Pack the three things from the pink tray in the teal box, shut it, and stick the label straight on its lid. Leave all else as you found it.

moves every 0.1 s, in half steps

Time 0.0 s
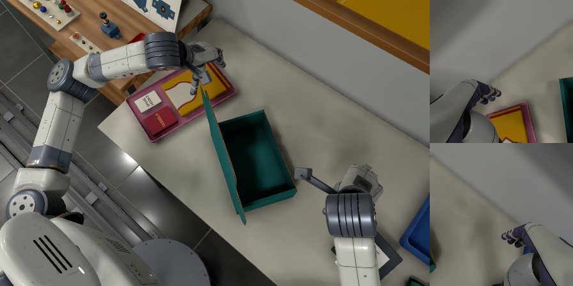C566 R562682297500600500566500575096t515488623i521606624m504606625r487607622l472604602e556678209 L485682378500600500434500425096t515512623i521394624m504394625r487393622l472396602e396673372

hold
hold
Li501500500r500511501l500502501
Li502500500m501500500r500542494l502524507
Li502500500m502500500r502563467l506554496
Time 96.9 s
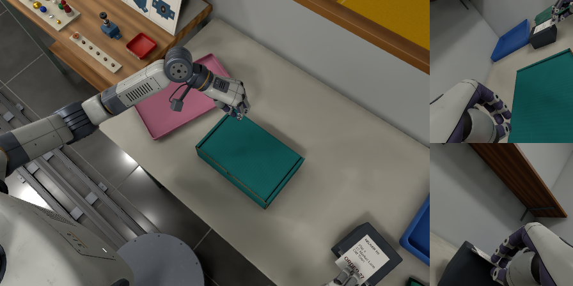C566 R570718253571550550540413529003t515536625i524554626m506554626r490540567l479539560e537646183 L504701359525597493408526528002t515462624i524445625m506445625r490460566l478461560e397684348

Rt500501500i500499500m500498499
Rt501506498i499497499m500495498r500500499l500500499
R500492500t501512496i498495497m500492497r500500497l500500497
R499476498t502516494i498493497m499492496
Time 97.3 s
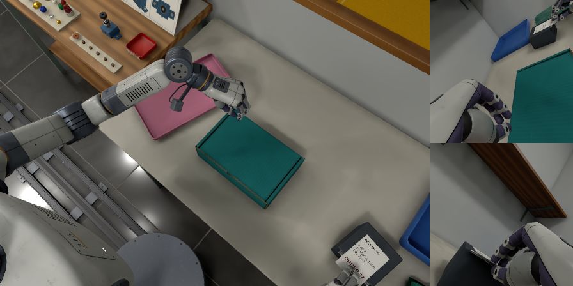C566 R570717253571549550540413529000t515539624i523553625m507552626r490540564l479539558e537645183 L504701359525597493408526528002t515462624i524445625m506445625r490460566l478461560e397684348

R496458498t501513495m499492496r500500497l501500497
R492440496i499493497m499491496r500500497
R487424492i499493497r500500497l501501498
R487414489r500500497l500500498
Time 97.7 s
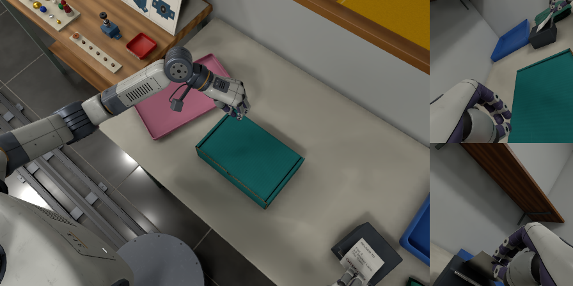C566 R568705252571550550540413529000t515540623i524551625m506551625r490540561l479540555e537636181 L504701359525597493408526528002t515462624i524445625m506445625r490460566l478461560e397684348

R485412496500498500500r500500497l500500498
R476414507500494500500l500500498
R463432531500488497500r500501497l500501498
R449462559499480496500
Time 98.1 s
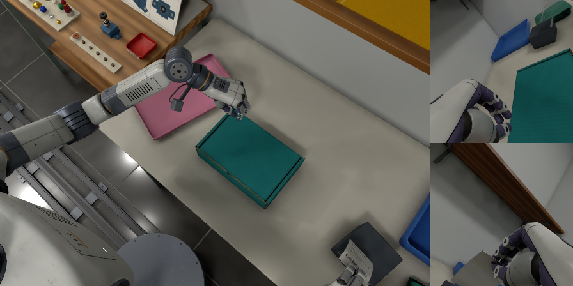C566 R563691255568550554538413532000t515540623i524551625m506551625r490541558l479540552e537621179 L504701359525597493408526528002t515462624i524445625m506445625r490460566l478461560e397684348

R441488582501472494500
R439500590501470494500r499501499l500501499
R440504592501470494500
R439502593499470496500
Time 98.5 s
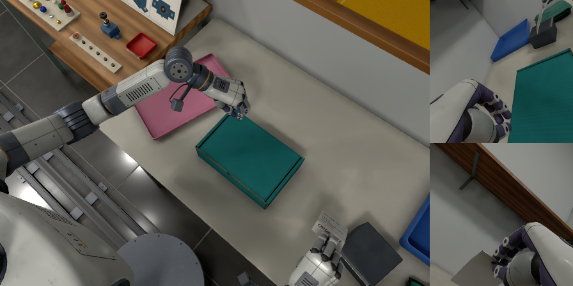C566 R550690273559547566528412538000t515540623i524551625m506551625r490541557l478541551e538628180 L504701359525597493408526528002t515462624i524445625m506445625r490460566l478461560e397684348

R438502591499470496500r500502499
R436502593499472496500
R437502594500478497500
R438502596499484498500e503578535
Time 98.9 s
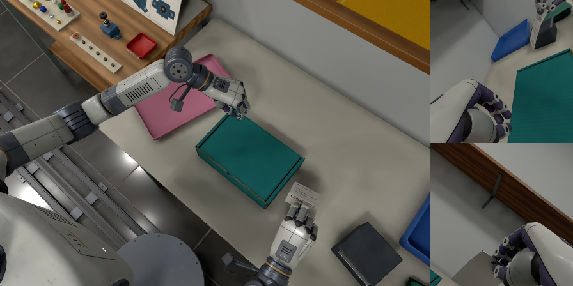C566 R538690292548546574519411542000t515540623i524551625m506551625r490543556l478541551e538641183 L504701359525597493408526528002t515462624i524445625m506445625r490460566l478461560e397684348

R436502595500492500500e502588548
R434502597500500503500e497600561
R434502597501508504500e486614574
R434502597499514506500e477620588
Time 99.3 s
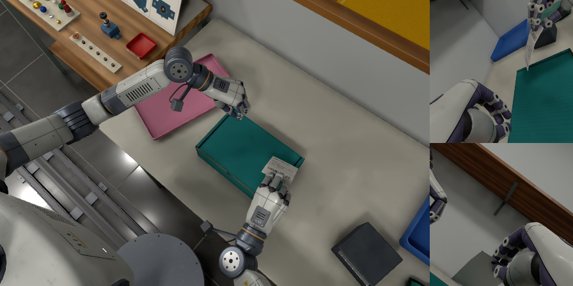C566 R525691310548547574521412542000t515540623i524551625m506551625r490543556l478541551e537660194 L504701359525597493408526528002t515462624i524445625m506445625r490460566l478461560e397684348

R434502597500516507500e465620602
R434502597500518507500e453614613
R438502589500518507500e446598610
R448502574499516506500e448576596
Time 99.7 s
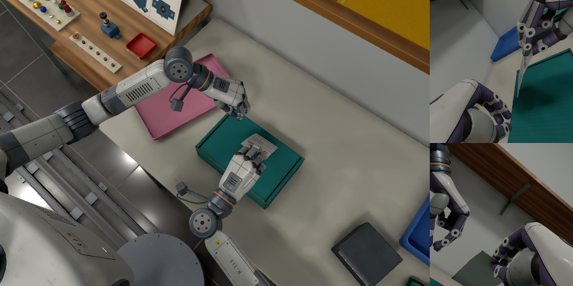C566 R513691328555549568530413539000t515540623i524551625m506551625r490543556l478541551e529682215 L504701359525597493408526528002t515462624i524445625m506445625r490460566l478461560e397684348

R465502550500510503500
R483502524
R496500505
hold
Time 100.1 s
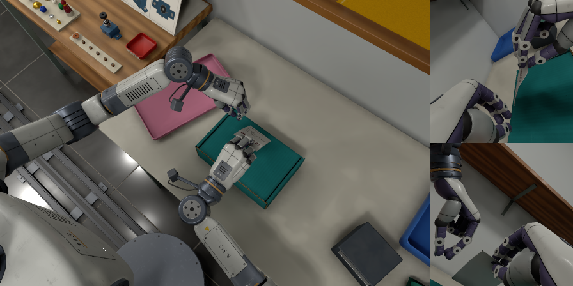C566 R510692333556550566532413538000t515540623i524551625m506551625r490543556l478541551e524688224 L504701359525597493408526528002t515462624i524445625m506445625r490460566l478461560e397684348

hold
R500522500499502498500 L501500494
R499542498495504496500 L505502487e497496507
R498554497495502496500 L517504473e501492509
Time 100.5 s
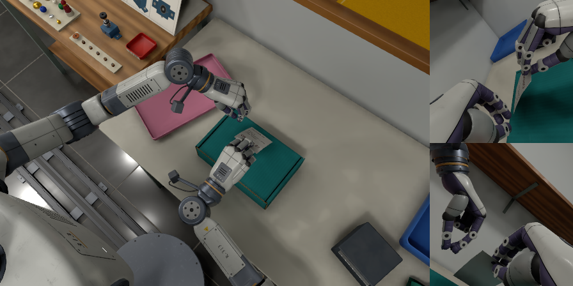C566 R510697333558550564531414539000t515540623i524551625m506551625r490543556l478541551e523689224 L505701357525597493408526528002t515462624i524445625m506445625r490460566l478461560e397684348

R495548493 L529506462500498500500e513494501
R490542490 L542510453
R487538485 L551516451
R486538483 L551528454
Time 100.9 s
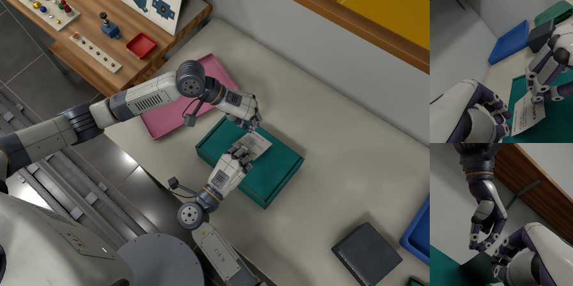C566 R508705330558550564531414540000t515540623i524551625m506551625r490543556l478541551e520691222 L513704348525597493407526527002t515462624i524445625m506445625r490460566l478461560e401683346

R488538484 L547536459
R489534488 L536542467
R490526490 L525540477
Re500500503 L513540488
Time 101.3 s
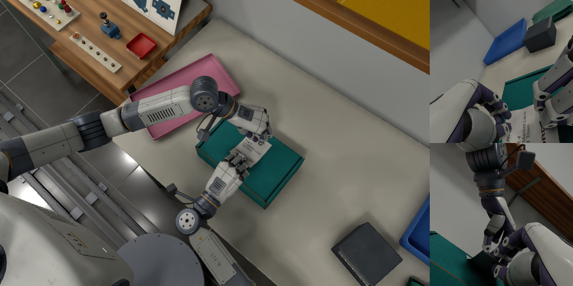C566 R506711328558550564531414540000t515540623i524551625m506551625r490543556l478541551e518693220 L520711343525597493407526527002t515462624i524445625m506445625r490460566l478461560e407685342

L504534495
L490524490
R500500500 L480512480
L475510471
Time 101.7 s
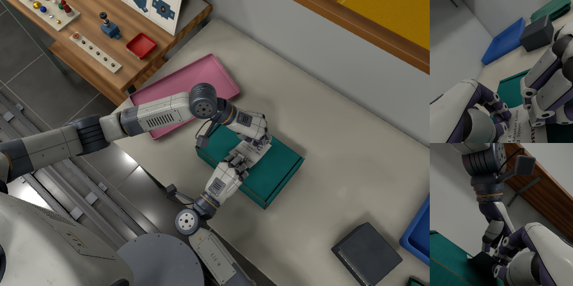C566 R506711328558550564531414540000t515540623i524551625m506551625r490543556l478541551e519692221 L518714340525597493407526527000t513458623i524445625m506445625r490460566l478461560e405687340

L473508470t502504501
L480506480t503506502
L490506490498500501500t504506502
L496506498t504507503
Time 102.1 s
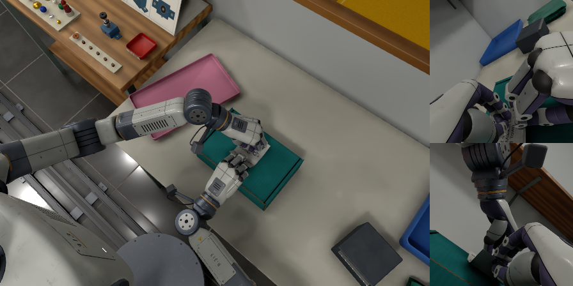C566 R506711328558550564531414540000t515540623i524551625m506551626r490543556l478541551e519692221 L515715337525596493407526527000t513458623i524445625m506445625r490460566l478461560e402689339

Lt504508503
Lt504508503
Rt500505499i499496499m500496498 L499508498t504509503
R501498502t500501500i500500501m500499500 L499512498t504510502
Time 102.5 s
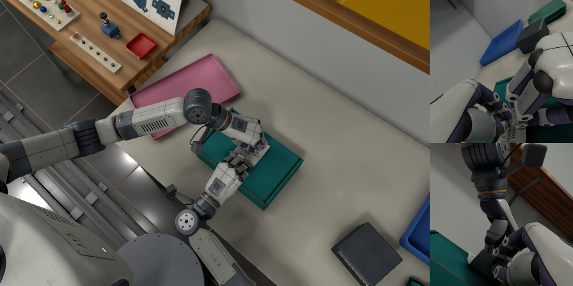C566 R506711328558550564531414540000t515539624i524552625m506551626r490543556l478541551e519692221 L515714337525596493407526527000t515459624i524445625m506445625r490460566l478461560e402689339

Rt500498500i500502500m500502500 L497514500t504510502
R499496498t500497499i501506500m500505499 L497514500t503510502
R495496496t500493499i501509499m500512499r500499502l500499501 Lt503511503
R493496493t500493500i500508500m500510500r500497503l501497503
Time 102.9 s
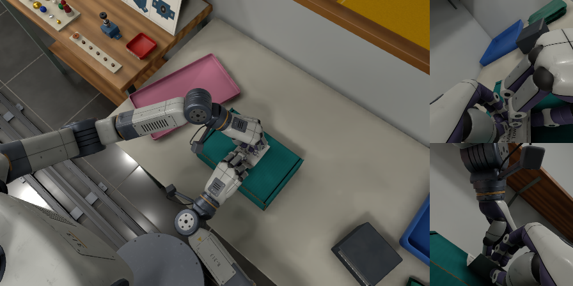C566 R505710328558550564531414540013t515531624i525559625m506559625r490542557l478541552e519692221 L515715337526596493407527527000t515459623i524445625m506445625r490460566l478461560e402689339

R494496495t500494500i499505500r500499505l501498505 Lt503512503
R497498495r500499503l500499503 L496514498t503512503
R498498497r500500502l500500502 Lt503513503
R498500497r500500502l500500502 Lt502513503
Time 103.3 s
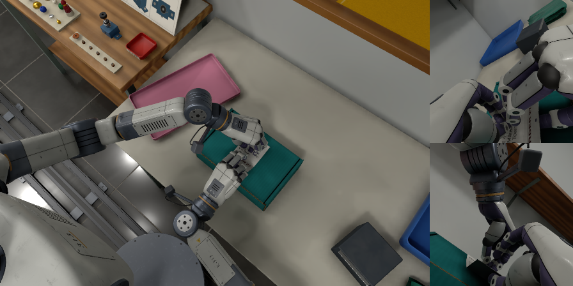C566 R505710327558550564531414540022t515525624i524562625m506563625r490541561l478539556e518693220 L515715337526596493408527527000t516460624i524445625m506445625r490460566l478461560e402689339

Rt500502500r500500502
Rt500503500r500500502l501500502 Lt502513503
Rt500504500r500500502l501500502 Lt501514503
Rr500500502
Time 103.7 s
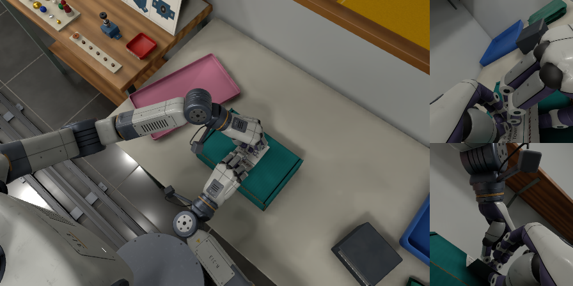C566 R505710327558550564531414540021t515527625i524562625m506563625r490541564l479539558e518693220 L515715337526596493408527527000t516460624i524445625m506445625r490460566l478461560e402689339

R498500497t500504499r500500502l500500501 Lt501515503
R495500493l500500501 L497514500
R493500493r500499501
R493498493 Lt500515503
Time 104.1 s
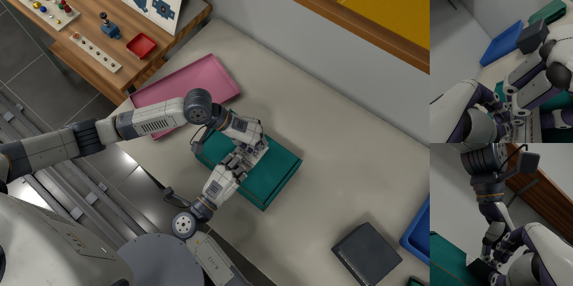C566 R504710326558550564531414540020t515528624i524562625m506563625r490540566l479539559e518693220 L515714337526596492408527527002t518462624i524445625m506445625r490460566l478461560e402689339

R494500495t500503499
Lt497513503
Rt500504499 Lt496512503
Rt500502500
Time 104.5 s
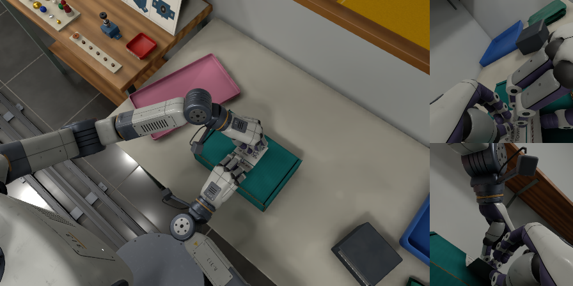C566 R503710325558550564531413540017t515531624i524562625m506563625r490540566l479539560e518693219 L515714336526596492408527527003t518463625i524445625m506445625r490460566l478461560e402689339

Rt500501501 Lt495512502
Lt495511502
hold
R506502505 Lt494511501
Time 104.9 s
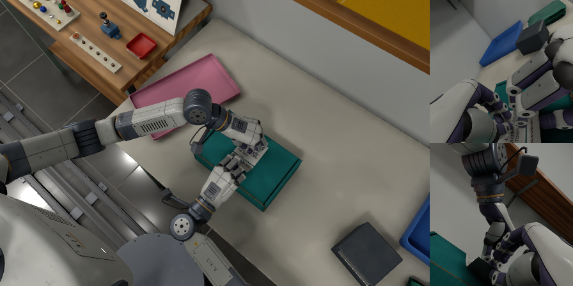C566 R503710325558550564531414540016t515531625i524562625m506563625r490540566l479539560e518693219 L515714336525596492408527527003t517463625i524445625m506445625r490460566l478461560e402689339

Lt494510501
hold
Lt494510501
hold
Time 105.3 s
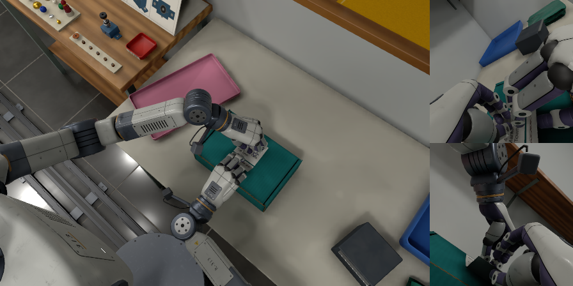C566 R503710325558550564531414540016t515531625i524562625m506563625r490540566l479539560e518693219 L515714336525596492407526527002t516463624i524445625m506445625r490460566l478461560e402689339

Lt493509501
hold
R501504502
R499506498
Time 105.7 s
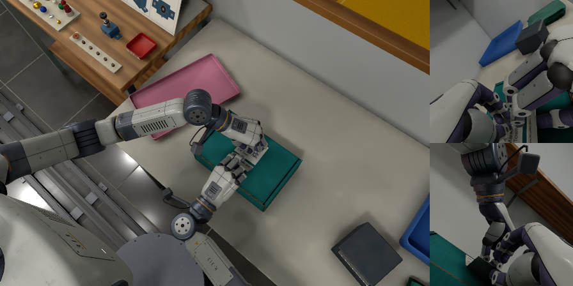C566 R503710325558550564531414540016t515531625i524562625m506563625r490540566l479539560e518693219 L515714336525596492407526527002t516462624i524445625m506445625r490460566l478461560e402689339

R494506495 Lt493508502
R490504490
R489504488
R494504492 Lt494508501
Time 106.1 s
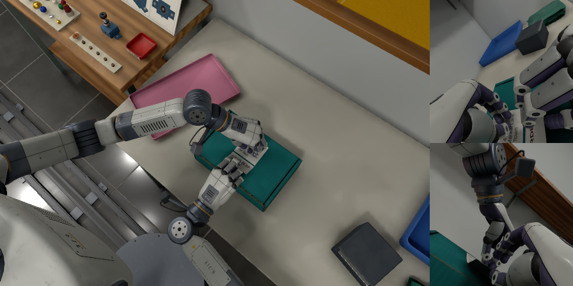C566 R501711323558550564531414540016t515531625i524562625m506563625r490540566l479539560e517693218 L515714336525596492407526527002t515462625i524445625m506445625r490460566l478461560e402689339

hold
hold
hold
R496496491t500495500i500505500m500505500
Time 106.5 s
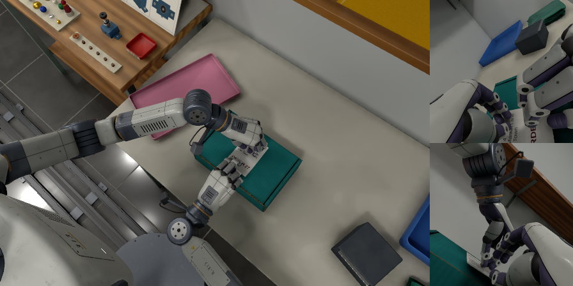C566 R501711323558550564531414540017t515531625i524562625m506563625r490540566l479539560e517693218 L515714336525596492407526527002t515462624i524445625m506445625r490460566l478461560e402689339

R492492481497498502500 Lt494508501
R503490480487494509500
R524492485478490518500e541462475
R536492489473488524500
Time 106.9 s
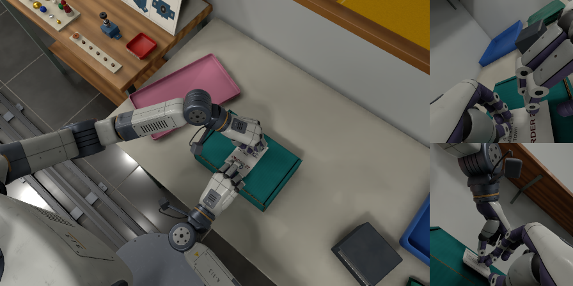C566 R502709319551560561535420549026t515526625i524567625m506567625r490540566l479539560e520690214 L515714336525596492407526527002t515462624i524445625m506445625r490460566l478461560e402689339

R538494488471488525500
R536494489470486524500
R537494490472486523500 Lt494507501
R542496490474488521500 Lt494507502
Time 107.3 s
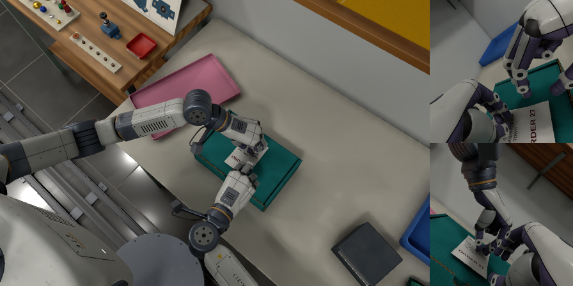C566 R508708316535578552541438566026t515526625i524567625m506568625r490540566l479539560e530679208 L515714336525596492407526527002t515462624i524445625m506445625r490460566l478461560e402690339

R547500491478490521500
R549512492485494513500 L500512507
R545522495 L499508506t494507501
R530528498 L494508499
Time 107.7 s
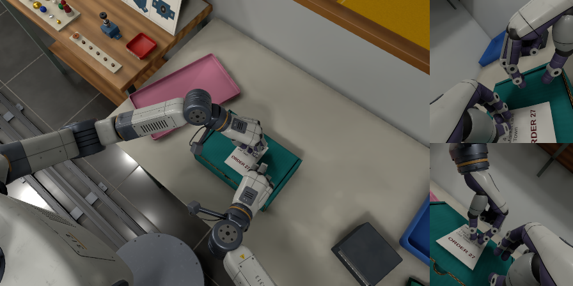C566 R517711314527585546543447573026t515526625i524567625m506568625r490540566l479539560e536669204 L515714336525597492407526527001t514461624i524445625m506445625r490460566l478461560e402689339

R513524501 L487508492
R501514502 L479508481
L471506474t499508502
L468506469t502507502
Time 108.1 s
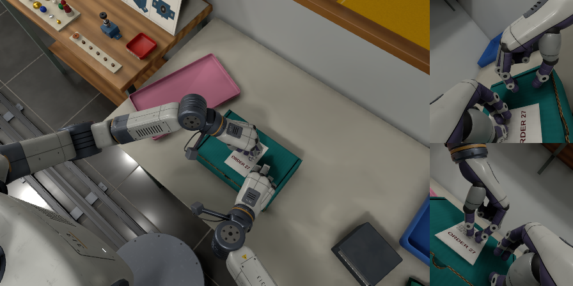C566 R517713314527585546543447573025t514528624i524567625m506568625r490540566l479539560e536669203 L511714332525596493407526527003t508463624i524445625m506445625r490460566l478461560e399691338

L468506469500498500500t504506502
Rt501498500 L469506468t506505501
L471506469500498503500t506505501
Rt501497500 L476506473t506504501
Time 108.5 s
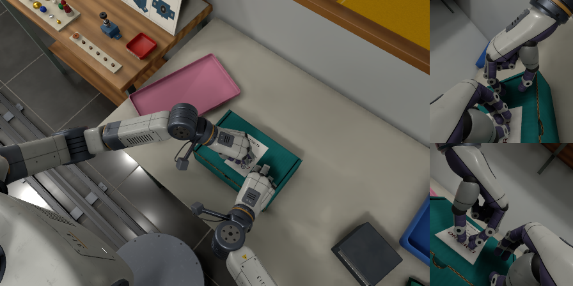C566 R517713314527585546543447573025t514528624i524567625m506568625r490540566l479539560e536669203 L506714326525597493407526526004t512464624i524445625m506445625r490460566l478461560e393695336

Rt501497501 L479506478t506504501
Lt505503501
Rt501496501 L494506495t504502501
Rt502496501 L497504500t502501501
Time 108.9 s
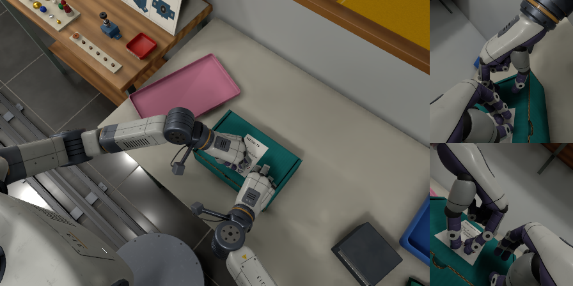C566 R517713314527585546543447573025t514528624i524567625m506568625r490540566l479539560e536669203 L504715324525597493407526526004t517464625i524445625m506445625r490460566l478461560e391696335

hold
Rt502496501 Lt501500500
Rt502495501 L503504505
R501506502 L510504515t500500501
R501508502 L520504525t499500500
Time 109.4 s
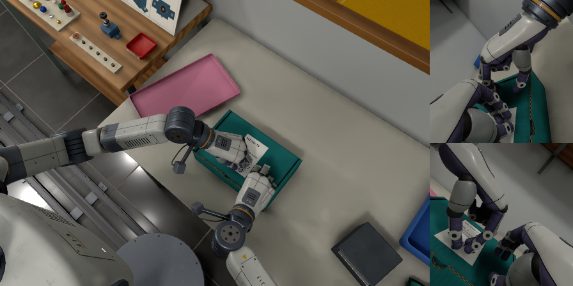C566 R517713314528585546543447573025t515527624i524567625m506568625r490540566l479539560e536669203 L505715325525597493407526526002t518462625i524445625m506445625r490460566l478461560e392695335

L530506535
Rt502494501 L534506540t497501499
L536506543t496501500
L533506543t496502500
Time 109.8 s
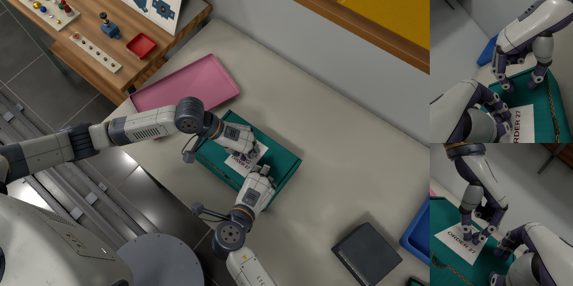C566 R517713314528585546543447573025t515528624i524567625m506568625r490540566l479539560e536669203 L511715332525597493407526526000t517460624i524445625m506445625r490460566l478461560e397692338

Rt502493501 L531506539t495503501
L530506538
L530506538t495504501
L528506536
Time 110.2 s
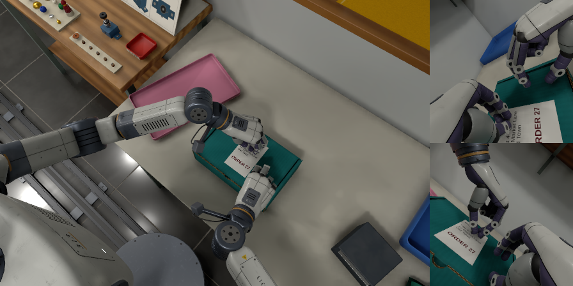C566 R517713314528585546543447573025t515528624i524567625m506568625r490540566l479539560e536669203 L516715338525597493407526526000t516459624i524445625m506445625r490460566l478461560e403689339

Rt502492502 L525506531
L516506523t496505501
L509508513
Lt496505501
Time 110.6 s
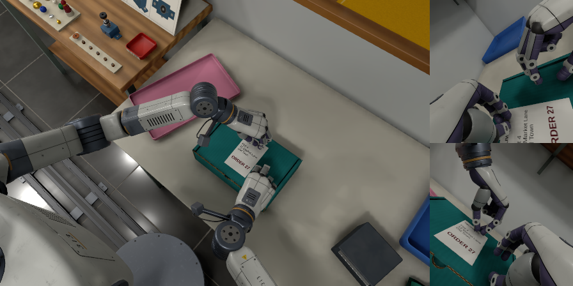C566 R517713314528584546543447573025t515528624i524567625m506568625r490540566l479539560e536669203 L519714342525597493407526526001t515461624i524445625m506445625r490460566l478461560e406686340

Rt501491501
L501508504t496505501
R500504503t502485501i500506500m500505500e505494504 L501504504t497512501i500493500m500493500
R500484503t502475500i500513500m500513500e510488503 L499484506t497527501i500484500m500482500
R505462504t502473499i500512500 L497458510500498500500t498537499i500478500m500480500
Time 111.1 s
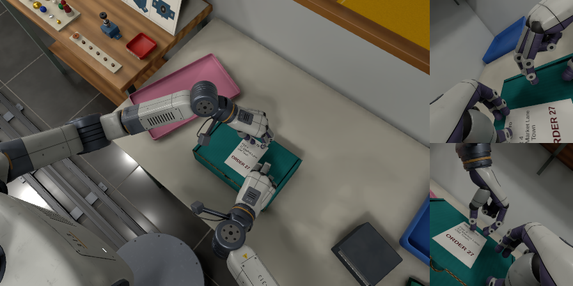C566 R518711314527585546543447573047t517514625i524576625m506576625r490540566l479539560e537668204 L519713342524597493407525526029t512477625i524434625m506433625r490460566l478461560e406686340

R526448509500506497500t501478498 L486432525500494500500t500531498i500482500m500483500
R552444517505512494500t499497499 L475418545500490500500t502507499
R576466524506520491500t498509500 L460430568500486500500t502494500
R590492529506522488500t498512501 L453448583500484500500t502490501
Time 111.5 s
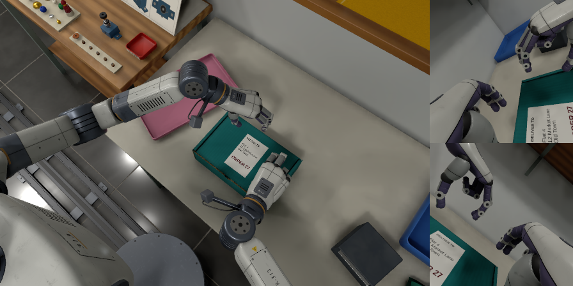C566 R529703317535582545547443567058t516507624i524580625m506580625r490540566l479539560e539665205 L513699352525597495405526519055t514491624i524420625m506420625r490460566l478461560e403682346

R597502526505526489500 L449460591500480500500
R597494512504526492500e505496514 L449462591500480500500
R584472484503524498500e513474493 L448460592500480500500
R566454455500522503500t500501500e516452471 L448460592500480500500
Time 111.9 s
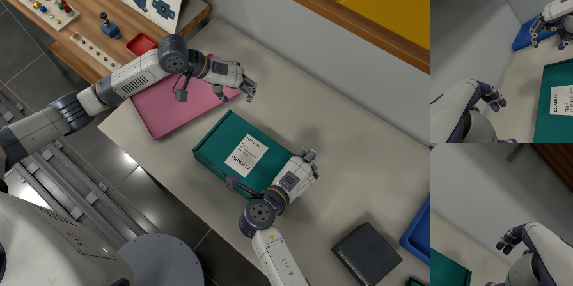C566 R547700318545580540555440558053t515513624i524580625m506580625r490540566l479539560e540664207 L503691370526597498404526506052t515487624i524420625m506420625r490460566l478461560e395680352

R541440434499516508500e515434452 L446460590500480500500
R524436426495512511500 L449462586500482500500
R511444433495508511500 L456468576500484500500
R506456447495506511500 L465474562500486500500
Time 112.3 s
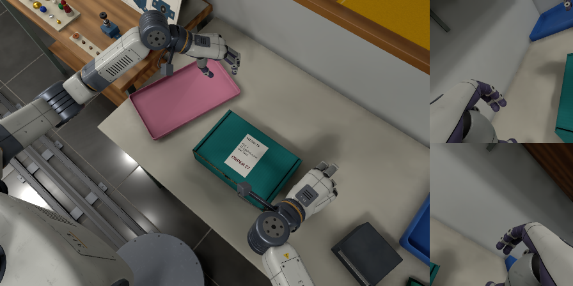C566 R551689304542584535564445554052t515513624i524580625m506580625r490540566l479539560e542651197 L494684386526597501404526494052t515487624i524420625m506420625r490460566l478461560e389676357

R502476469497504507500 L481486536
L493494515
hold
hold
